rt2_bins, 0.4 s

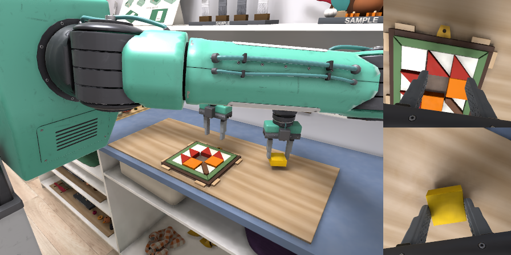R 600 -364 57, 0 0 -100, 52 -86 0, 50. L 529 -150 107, 0 1 -100, -2 -100 -1, 56. Base. Camera -138 -569 484, 72 57 -41, 61 -79 -2

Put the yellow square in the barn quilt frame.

0 107 166 143 128 128 103 160 179 161 136 128 128 128 125 128 128 128
